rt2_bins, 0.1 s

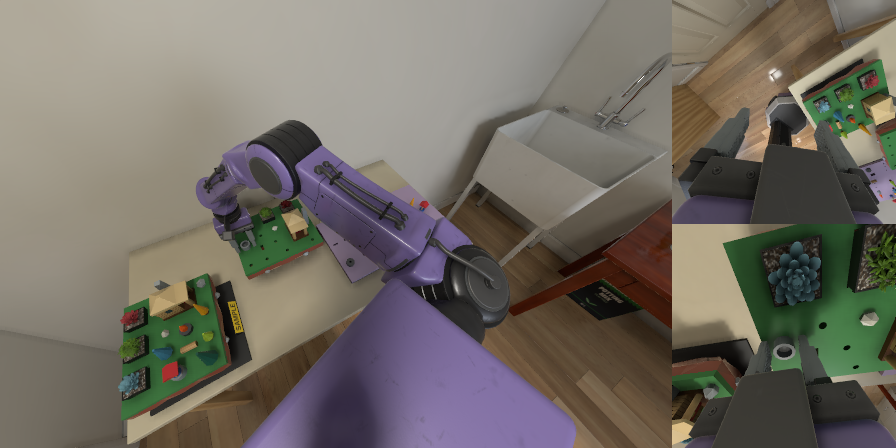R 577 -119 105, -14 6 -99, -28 -96 -2, 41. L 400 390 342, 0 0 -100, 50 -87 0, 94. Base. Head -45 53. Camera 102 -53 718, 42 -43 -80, -71 -70 0

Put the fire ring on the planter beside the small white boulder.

0 123 125 139 128 128 128 145 128 128 128 128 128 128 0 128 128 128 128 128
